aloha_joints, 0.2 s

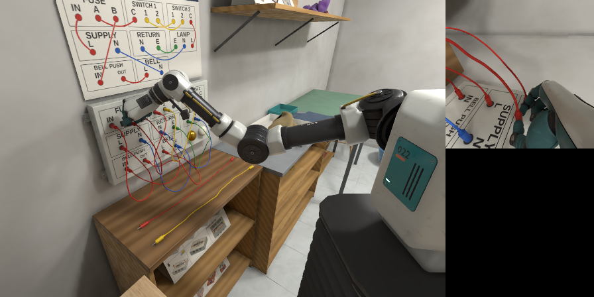R joints 63 18 71 26 -75 -75, 730 -382 1124, 60 -45 -66, 59 80 0, 2, tips 18 34 106, 18 57 108, 7 45 63, -10 43 56, -22 42 51. Torso joints 339. Base. Camera 405 329 1404, 1 -88 -47, -100 -1 0
[1.096, 0.307, 1.231, 0.448, -1.304, -1.309, 0.02, 0.018, 0.034, 0.106, 0.018, 0.057, 0.108, 0.007, 0.045, 0.063, -0.010, 0.043, 0.056, -0.022, 0.042, 0.051, 0.339, 0.000, 0.000, 0.000]

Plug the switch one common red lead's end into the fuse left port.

[1.092, 0.311, 1.231, 0.450, -1.299, -1.308, 0.00, 0.018, 0.039, 0.104, 0.019, 0.051, 0.105, 0.007, 0.045, 0.063, -0.010, 0.043, 0.056, -0.021, 0.042, 0.052, 0.339, 0.000, 0.000, 0.000]
